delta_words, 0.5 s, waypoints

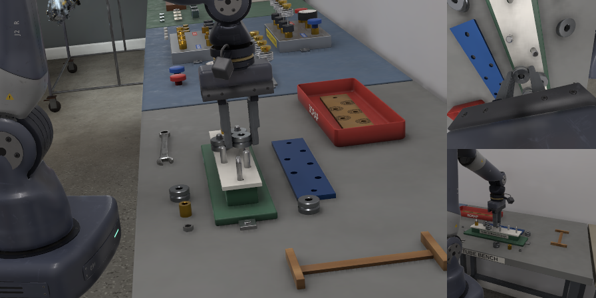R -6 382 1119, 1 100 0, -100 1 -10, 31. Base. Camera 454, -3 34 94, 100 9 0

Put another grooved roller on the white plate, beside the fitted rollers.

R right 1 down 13 tipaway 0 close 30
